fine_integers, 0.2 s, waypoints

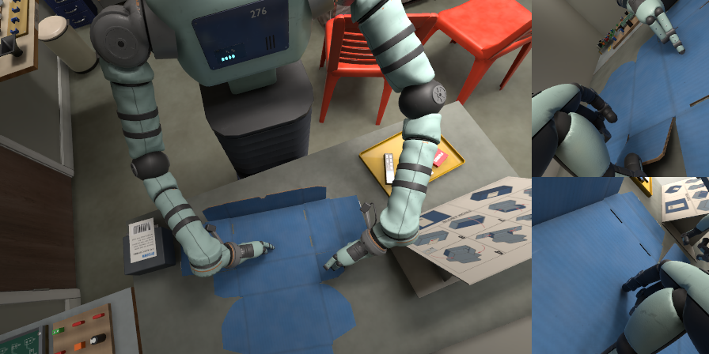R 452 -125 11, 1 1 -100, 8 100 1, 61, tips 13 -12 102, 13 88 104, 5 37 63. L 538 83 50, 9 -26 -96, -31 91 -27, 26, tips 14 -13 90, 13 -68 91, 5 -37 62. Base. Camera 555 -33 803, -38 -1 -93, 25 96 -11
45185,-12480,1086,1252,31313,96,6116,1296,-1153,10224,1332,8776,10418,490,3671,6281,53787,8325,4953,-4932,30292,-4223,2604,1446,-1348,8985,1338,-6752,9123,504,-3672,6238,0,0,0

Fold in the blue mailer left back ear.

45095,-12662,-457,1246,31361,-1,4622,1201,-305,10374,1406,7417,10712,485,3640,6298,54186,8874,1587,-4944,30308,-4224,2758,1337,-1183,9045,1328,-6696,9138,505,-3676,6273,12,13,5
